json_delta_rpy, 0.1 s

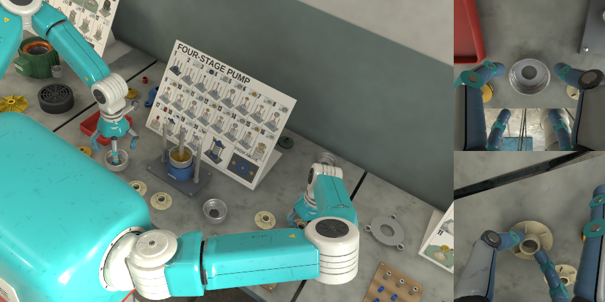R 494 -429 27, 0 1 -100, -51 86 0, 22, tips 0 -18 123, 90 0 114, 0 18 123, -90 0 114. L 347 128 76, 0 0 -100, 71 -70 0, 81, tips 0 47 123, 47 0 124, 0 -47 123, -47 0 123. Base. Camera -220 -506 1004, 61 30 -74, 56 -82 13

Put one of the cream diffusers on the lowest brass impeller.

{"right": {"position": {"x": -2.2, "y": 17.5, "z": 14.4}, "rotation": {"roll": 0.0, "pitch": 0.0, "yaw": -3.7}, "grip": 0.06, "ring": {"ring_x": 1.4, "ring_y": 0.0, "ring_z": 1.0}}}
